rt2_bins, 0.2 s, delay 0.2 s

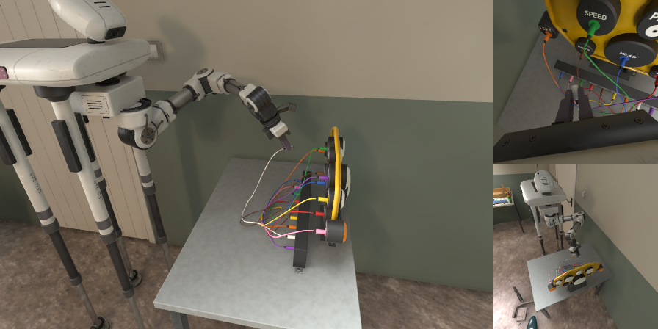R 759 123 1024, 41 28 -87, 57 -82 0, 10. Base. Camera 843 -855 1517, -20 84 -50, 98 22 -3

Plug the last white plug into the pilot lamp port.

0 140 114 135 129 129 100 255 128 128 128
